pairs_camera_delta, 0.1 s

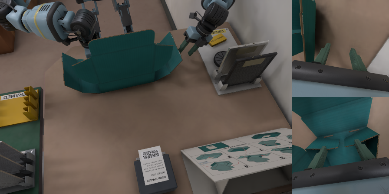R -203 -138 899, 3 52 85, -25 -82 52, 74. L 179 -206 981, -43 54 72, 87 3 50, 52. Base. Camera 799, 0 -50 -87

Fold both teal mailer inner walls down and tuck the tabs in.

R: position x=-2 y=+5 z=+15 rotation rx=-0.3 ry=-0.7 rz=+0.2 grip=+1 | L: position x=-8 y=+2 z=-3 rotation rx=-0.1 ry=-1.2 rz=+0.7 | base forward=+0 left=+0 turn_left=+0.0
